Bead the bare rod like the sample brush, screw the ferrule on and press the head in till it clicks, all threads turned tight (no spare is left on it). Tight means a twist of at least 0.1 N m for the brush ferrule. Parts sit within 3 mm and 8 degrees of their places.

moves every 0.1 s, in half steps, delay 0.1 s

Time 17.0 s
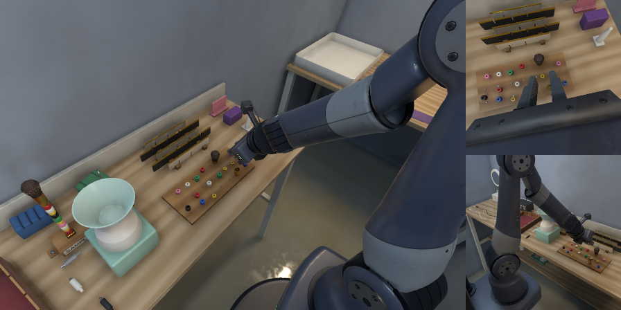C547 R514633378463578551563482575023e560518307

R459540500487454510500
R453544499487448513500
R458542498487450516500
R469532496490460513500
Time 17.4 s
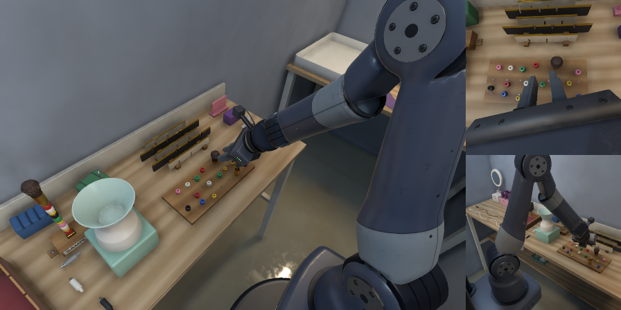C547 R505641378444578529538492592023e556523320

R479522496492472509500
R489510499497486505500
R497502500
hold
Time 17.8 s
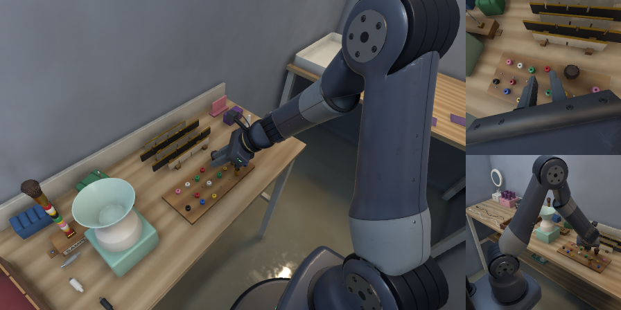C547 R500647378434574511517500599023e554530331

hold
hold
R498500501
R481510505
R463522511
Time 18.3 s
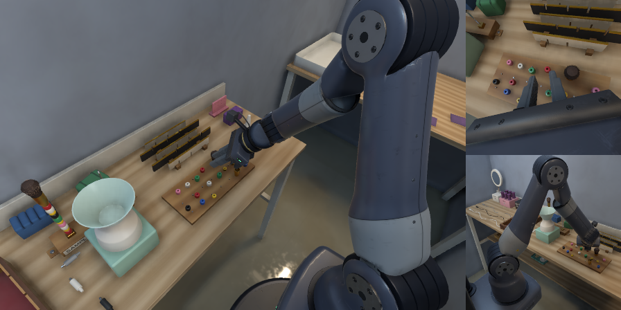C547 R500647378434574511517500599023e554530331

R454536513
R457544514
R473546508
R492542503500500500500
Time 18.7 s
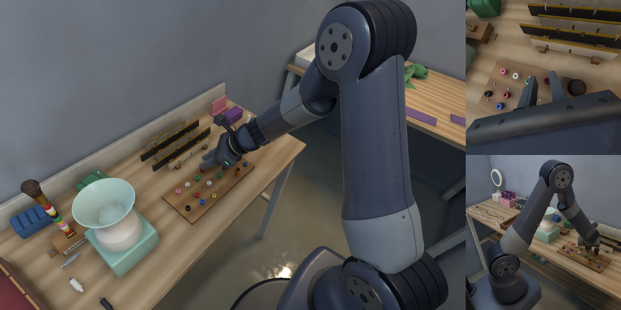C547 R491654381434574511517500599023e547536337

R502530499
R502518499500500500486
R502508499
R502502499
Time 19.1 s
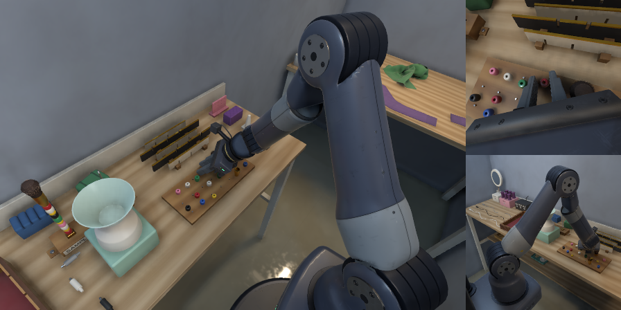C547 R490662381434574511517500599020e544541341

hold
hold
R500500500500500500494
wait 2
R499474498500498500500
R495444494500494500500
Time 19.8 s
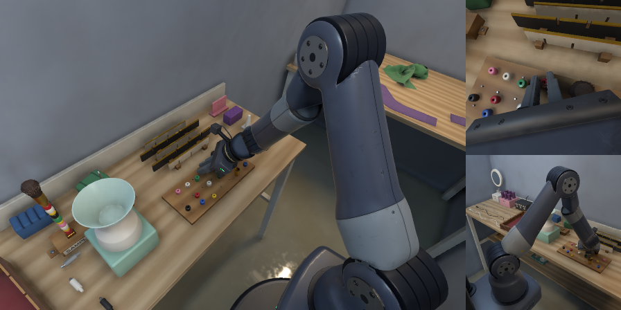C547 R490662381434574511516500599014e544541342

R476426483500480500500
R458422472500468500500
R443428464500462500500
R434434458500462500500
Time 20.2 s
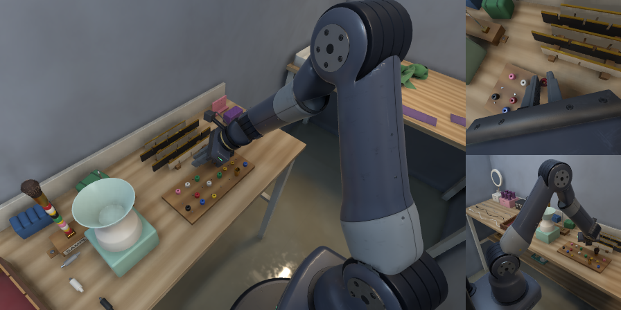C547 R485648378433575502503500600014e546534334

R430442456498462501500
R430446456500462503500
R427450456500462503500
R426452454500462500500
